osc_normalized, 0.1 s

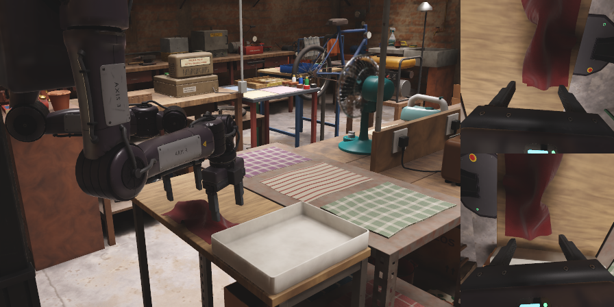R 399 -90 65, 8 0 -100, 96 26 8, 84. L 385 98 57, 7 -1 -100, -100 1 -7, 84. Base. Camera -176 -902 526, 56 77 -30, 80 -59 -3

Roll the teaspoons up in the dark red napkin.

[0.004, 0.007, -0.039, -0.009, 0.017, 0.012, -0.62, 0.008, -0.004, -0.034, -0.002, 0.018, -0.001, -0.53, 0.000, 0.000, 0.000]
